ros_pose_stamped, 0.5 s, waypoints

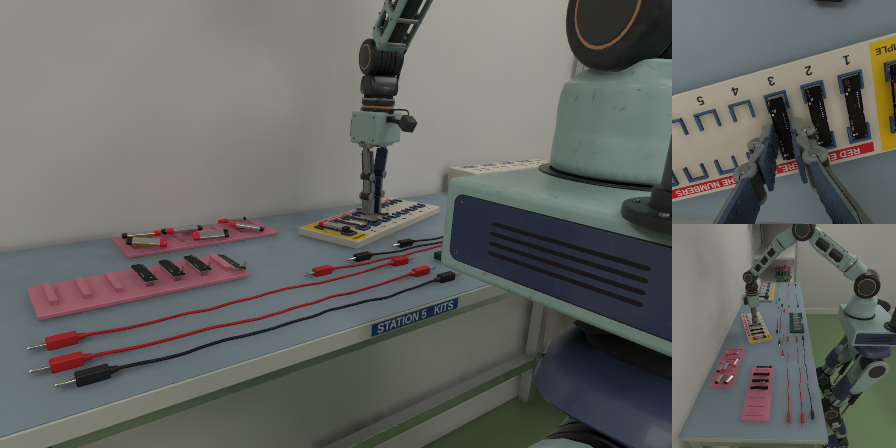R 576 -169 46, 0 0 -100, -32 95 0, 16. Base. Camera -188 500 284, 77 -58 -27, -60 -80 4
pose: {position: {x: 0.5756, y: -0.1687, z: 0.0465}, orientation: {x: -0.161, y: 0.987, z: 0.001, w: 0.001}}
gripper: {position: 0.0163}
base: {forward: 0.0000, left: 0.0000, turn_left: 0.000}

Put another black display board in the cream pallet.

pose: {position: {x: 0.5754, y: -0.1687, z: 0.0373}, orientation: {x: -0.162, y: 0.987, z: 0.001, w: 0.002}}
gripper: {position: 0.0116}
base: {forward: -0.0001, left: 0.0000, turn_left: 0.000}
